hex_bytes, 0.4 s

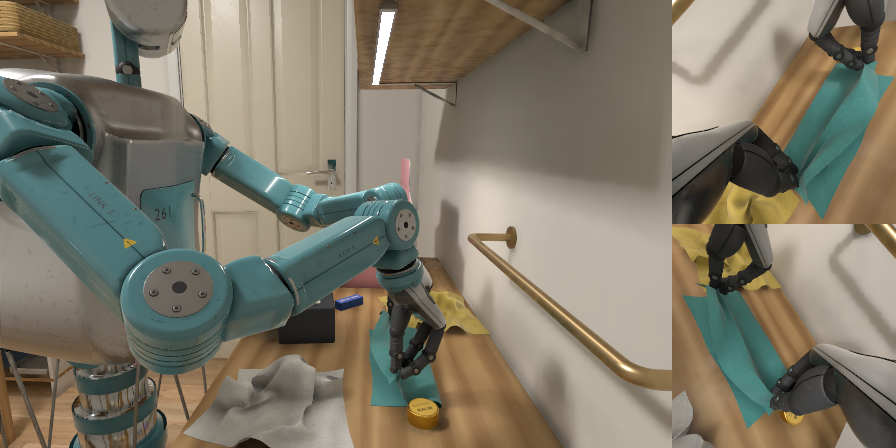R 97 320 553, -31 95 -8, 91 32 24, 0, tips 15 40 125, 22 53 126, 4 49 126. L 122 324 752, -30 94 12, -88 -33 35, 0, tips 14 -36 125, 22 -49 125, 4 -47 125. Base. Camera 378, 0 19 98, 100 0 0

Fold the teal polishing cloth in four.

7B5862670776803801FFF8008008008008008008008008007D27C06C689C7F37FBFFF800800800800800800800800800800800800
